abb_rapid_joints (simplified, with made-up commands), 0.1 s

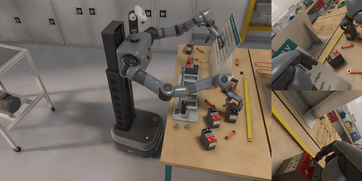R joints 68 31 -63 65 31 -71 45, 770 -141 88, 6 -34 -94, 100 4 5, 38, tips 17 9 124, 27 83 125, 6 44 75, -13 40 66. L joints 43 62 -7 118 72 -97 26, 559 253 299, -1 0 -100, -94 34 1, 96, tips 17 13 122, 29 -106 123, 6 -107 125, -18 -107 121. Torso joints 579. Base. Camera 624 -1269 1229, -31 66 -68, 93 37 -7
T_ROB_R: MoveAbsJ [68.0,30.5,-63.1,65.4,31.3,-71.3,45.2], v10, fine, tool0;
T_ROB_R: g_MoveTo 37.5;
T_ROB_R: Set_thumb [16.9,9.4,123.9];
T_ROB_R: Set_index [26.8,83.1,125.2];
T_ROB_R: Set_middle [5.6,43.7,74.7];
T_ROB_R: Set_ring [-13.1,40.2,66.3];
T_ROB_L: MoveAbsJ [43.2,62.1,-6.9,118.0,71.7,-97.1,25.7], v10, fine, tool0;
T_ROB_L: g_MoveTo 96.0;
T_ROB_L: Set_thumb [16.9,12.7,122.0];
T_ROB_L: Set_index [29.1,-106.0,123.5];
T_ROB_L: Set_middle [5.6,-106.9,124.6];
T_ROB_L: Set_ring [-18.0,-107.0,121.0];
Set_torso [579.1];
Set_base [0.0,0.0,0.0];

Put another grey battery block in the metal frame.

T_ROB_R: MoveAbsJ [67.8,30.6,-63.1,65.5,31.2,-71.2,45.3], v10, fine, tool0;
T_ROB_R: g_MoveTo 25.9;
T_ROB_R: Set_thumb [16.9,18.4,123.9];
T_ROB_R: Set_index [25.8,72.1,125.2];
T_ROB_R: Set_middle [5.6,43.7,74.8];
T_ROB_R: Set_ring [-13.3,40.2,66.4];
